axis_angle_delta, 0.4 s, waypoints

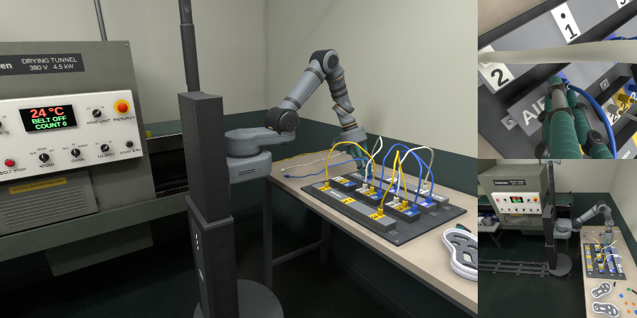R 583 -150 914, 12 -43 -90, 24 -86 44, 16. Base. Camera -355 -874 1385, 39 86 -34, 90 -43 -5

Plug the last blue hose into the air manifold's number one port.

position: 0.0 0.0 0.1; rotation: 0.97 -0.16 0.20 0.1; gripper: 3.1
base: 0.0 0.0 0.0
